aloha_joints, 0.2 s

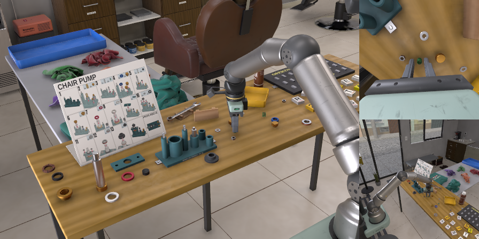R joints 7 47 3 78 -2 55 -64, 657 -57 25, 0 0 -100, 86 -50 0, 26. Torso joints 505. Base. Camera -423 766 861, 76 -41 -51, -51 -86 -6
[0.119, 0.815, 0.046, 1.361, -0.042, 0.965, -1.109, 0.23, 0.505, 0.000, 0.000, 0.000]

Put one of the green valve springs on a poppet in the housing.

[0.119, 0.818, 0.046, 1.363, -0.043, 0.961, -1.108, 0.23, 0.505, 0.000, 0.000, 0.000]
